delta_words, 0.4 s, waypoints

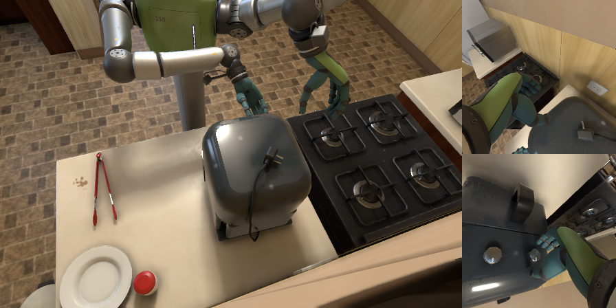R 110 645 517, 25 -1 -97, 46 88 11, 55, tips 16 12 125, 22 82 126, 4 82 126, -12 82 121, -27 85 109. L 234 450 395, -10 92 -39, -99 -9 5, 61, tips 15 -9 125, 21 -85 125, 4 -84 125, -13 -85 122, -28 -87 109. Camera 876, 5 86 51, 100 -6 0

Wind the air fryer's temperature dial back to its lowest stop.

R left 4 away 10 tipaway 0 open 1t500500500m500500500r500500500l500500500 L away 1 tipaway 0 open 1t500499500i500500500m500501500r500499500l500500500
